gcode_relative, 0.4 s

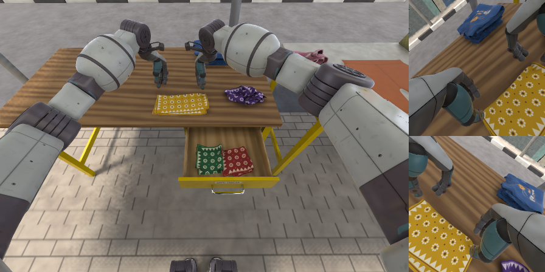R 879 15 877, -34 1 -94, 92 20 -33, 33, tips 22 31 153, 30 85 155, 6 85 155. L 891 225 877, -31 4 -95, -93 20 32, 33, tips 21 -32 154, 30 -85 155, 6 -84 155. Base. Head 0 56. Camera 197 0 1407, 56 0 -83, 0 -100 0

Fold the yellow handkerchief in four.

T1 G91 G1 X-19.4 Y-3.5 Z3.9 A0.0 B-4.2 C12.1 S33.8
T2 G91 G1 X-5.7 Y-3.2 Z3.9 A-1.0 B-3.6 C-10.9 S33.1
